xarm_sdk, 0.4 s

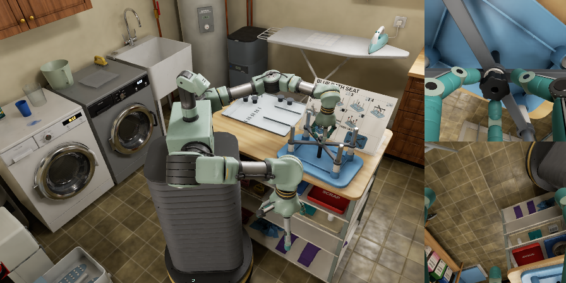R 334 -457 1111, 0 0 -100, 0 100 0, 142, tips 0 -82 147, 71 41 147, -71 41 147. L 625 111 987, -1 -1 -100, 94 33 -1, 42, tips 0 29 147, 25 -14 147, -25 -15 146. Base. Camera 188 -1056 1952, -6 78 -63, 100 1 -9
right.set_servo_cartesian([334.2, -457.0, 1111.5, 179.8, -0.1, 180.0])
right.set_gripper_position(850)
right.move_thumb(0.0, -81.8, 146.7)
right.move_index(70.7, 40.8, 146.7)
right.move_middle(-70.7, 40.8, 146.7)
left.set_servo_cartesian([625.5, 110.6, 986.8, -179.4, 0.2, 109.5])
left.set_gripper_position(250)
left.move_thumb(0.0, 29.1, 146.7)
left.move_index(25.3, -14.1, 146.8)
left.move_middle(-24.6, -14.6, 146.2)
base.move(0.0, 0.0, 0.0)

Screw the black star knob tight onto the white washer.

left.set_servo_cartesian([625.4, 110.9, 985.4, -179.5, 0.1, 167.4])
left.set_gripper_position(251)
left.move_thumb(0.0, 29.5, 146.5)
left.move_index(24.5, -13.5, 146.8)
left.move_middle(-24.8, -14.6, 146.1)
base.move(0.0, -0.1, 0.0)
